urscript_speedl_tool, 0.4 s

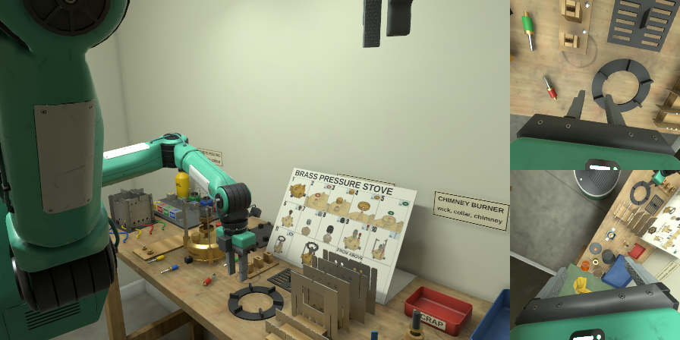R 147 -53 429, 0 100 0, 10 0 100, 110. L -64 486 858, 0 100 -1, 67 -1 -74, 38. Base. Camera 548, -1 23 97, 100 4 0

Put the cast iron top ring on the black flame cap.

speedl(in_tool([0.000, 0.000, 0.000, 0.00, 0.00, 0.00]), a=5) # right
rq_move(0) # right
speedl(in_tool([0.001, 0.002, 0.019, 0.00, 0.00, 0.00]), a=5) # left
rq_move(167) # left
set_base([0.000, 0.000, 0.000])
